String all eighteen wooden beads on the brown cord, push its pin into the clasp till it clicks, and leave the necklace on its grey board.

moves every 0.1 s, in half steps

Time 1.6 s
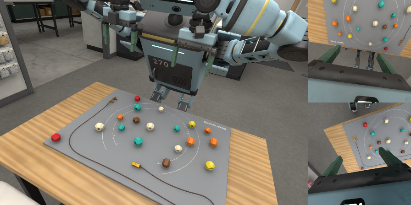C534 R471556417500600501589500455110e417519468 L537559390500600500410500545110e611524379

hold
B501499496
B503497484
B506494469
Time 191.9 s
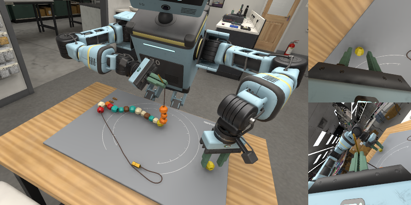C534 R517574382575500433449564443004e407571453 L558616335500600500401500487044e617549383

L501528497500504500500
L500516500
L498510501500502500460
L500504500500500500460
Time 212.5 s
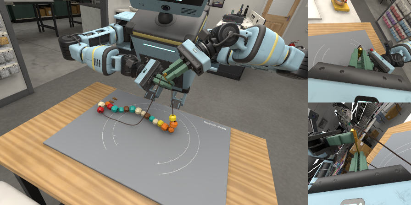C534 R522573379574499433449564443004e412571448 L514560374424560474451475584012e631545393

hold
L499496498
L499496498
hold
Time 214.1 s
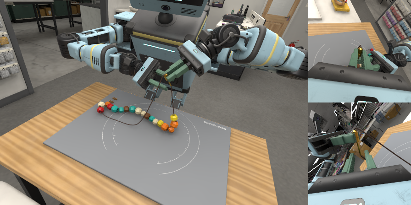C534 R519572382574500433449564443031e409569450 L515561374424559474452475584012e632545394

R455480540 L539518477503498497500
R447476547 L551538464515492484500
R442474551 L554558457526488471500
R443476549 L548570457531484463500
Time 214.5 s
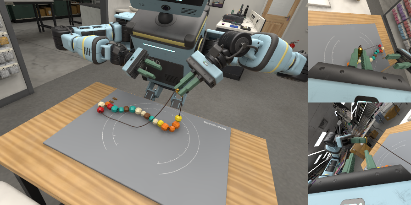C534 R507567392574500433449564443031e399565461 L526570365435573478442472577012e635548396

R450478544 L542574459532480459500e467488474
R463484533 L539574460531476457500e457480469
R474488522 L539574462528476455500
R487496511500498500500 L537574463526476454500
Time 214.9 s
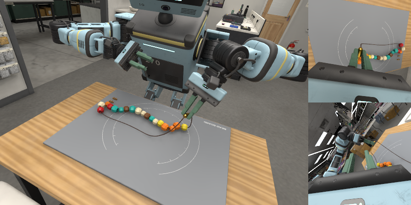C534 R500563399574500433449565443031e392561472 L535587356466593489422478559012e627546390

R497498503 L536574465524474455500
L534576466520474456500
L534578466517478460500
L533582467509486473500e465512481
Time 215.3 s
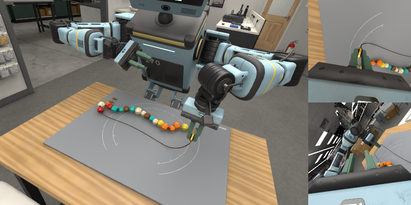C534 R500563399575500433449565443031e391561473 L542604349497600500409497542012e614547383

L529582468504492488500
L523568477501498496500
L518552485
L512532491498500501500
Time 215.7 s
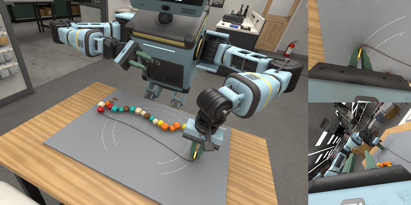C534 R500563399575500433449565443031e391561473 L547618344501600501409500540012e613552381

L507520495
L503510497
L502506499
hold
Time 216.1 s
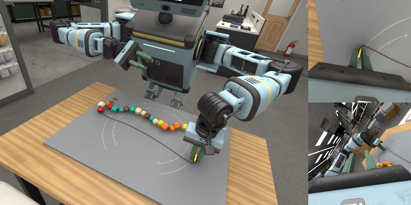C534 R500563399575500433449565443031e391561473 L548620343500600500408500540012e613553381

L500500500
hold
L500500500
L500500500500500500514
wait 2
